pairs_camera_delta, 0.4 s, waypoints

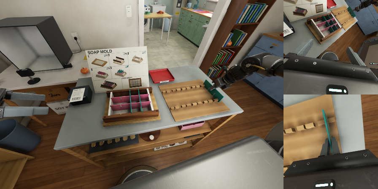R 517 -44 732, -8 37 93, 98 -16 14, 9. L -314 28 313, 65 10 75, 71 28 -65, 110. Base. Camera 561, 0 -67 -74

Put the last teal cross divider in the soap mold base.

R: position x=+0 y=-3 z=-4 grip=-8 | L: position x=+0 y=+0 z=+0 rotation rx=+0.0 ry=+0.1 rz=+0.1 | base forward=+0 left=+0 turn_left=+0.0
